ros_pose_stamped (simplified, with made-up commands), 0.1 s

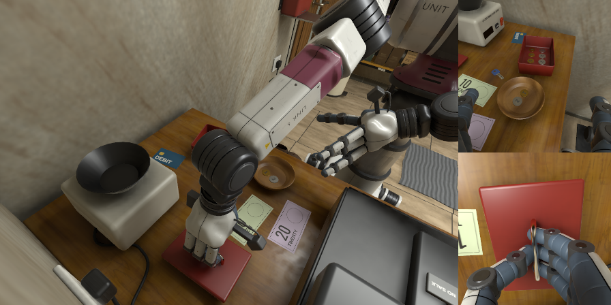R 714 -245 40, 14 0 -99, 99 4 14, 0, tips 0 -7 144, 23 2 146, 0 6 147, -23 3 146. L 390 -168 163, 23 -83 -50, -96 -27 -1, 126, tips 0 76 145, 23 -103 129, 0 -74 147, -23 -102 129. Camera 876 -125 517, -61 -36 -71, -57 82 7
right_pose: {position: {x: 0.7145, y: -0.2455, z: 0.0395}, orientation: {x: 0.690, y: 0.721, z: 0.049, w: 0.050}}
right_gripper: {position: 0.0000}
right_thumb: {thumb_x: 0.0000, thumb_y: -0.0066, thumb_z: 0.1436}
right_index: {index_x: 0.0230, index_y: 0.0015, index_z: 0.1455}
right_middle: {middle_x: 0.0000, middle_y: 0.0061, middle_z: 0.1466}
right_ring: {ring_x: -0.0230, ring_y: 0.0030, ring_z: 0.1458}
left_pose: {position: {x: 0.3897, y: -0.1679, z: 0.1629}, orientation: {x: 0.688, y: -0.526, z: 0.400, w: 0.300}}
left_gripper: {position: 0.1261}
left_thumb: {thumb_x: 0.0000, thumb_y: 0.0758, thumb_z: 0.1448}
left_index: {index_x: 0.0230, index_y: -0.1028, index_z: 0.1290}
left_middle: {middle_x: 0.0000, middle_y: -0.0741, middle_z: 0.1466}
left_ring: {ring_x: -0.0230, ring_y: -0.1023, ring_z: 0.1293}

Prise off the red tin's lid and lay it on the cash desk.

right_pose: {position: {x: 0.7145, y: -0.2455, z: 0.0305}, orientation: {x: 0.689, y: 0.721, z: 0.050, w: 0.051}}
right_thumb: {thumb_x: 0.0000, thumb_y: -0.0002, thumb_z: 0.1405}
right_index: {index_x: 0.0230, index_y: -0.0017, index_z: 0.1436}
right_middle: {middle_x: 0.0000, middle_y: -0.0008, middle_z: 0.1443}
right_ring: {ring_x: -0.0230, ring_y: 0.0012, ring_z: 0.1447}
left_pose: {position: {x: 0.3900, y: -0.1683, z: 0.1625}, orientation: {x: 0.688, y: -0.526, z: 0.400, w: 0.300}}
left_thumb: {thumb_x: 0.0000, thumb_y: 0.0760, thumb_z: 0.1447}
left_index: {index_x: 0.0230, index_y: -0.1027, index_z: 0.1292}
left_middle: {middle_x: 0.0000, middle_y: -0.0733, middle_z: 0.1464}
left_ring: {ring_x: -0.0230, ring_y: -0.1030, ring_z: 0.1286}
